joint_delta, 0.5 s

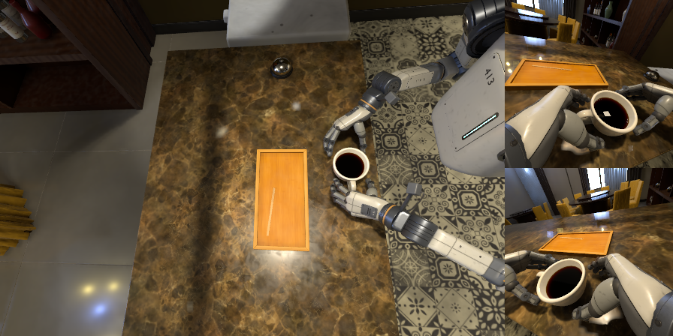R joints -28 17 -11 132 -141 50 -153, 301 -15 936, -2 75 -66, 100 3 0, 86, tips 15 -3 124, 21 97 126, 4 97 125, -12 98 122, -28 98 105. L joints -37 42 -5 135 48 -32 39, 292 89 941, 2 -75 -66, -100 -4 1, 81, tips 15 -1 125, 21 -95 126, 4 -97 125, -12 -98 122, -28 -99 105. Torso joints 660. Camera 503 318 1739, 11 -33 -94, -99 -3 -10

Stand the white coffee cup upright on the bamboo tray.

R505478476486469494500501t500500500i500500500m500500500r500501500l500501500 L519466472493464484502506t500504500i500498499m500499500r500500500l500500500
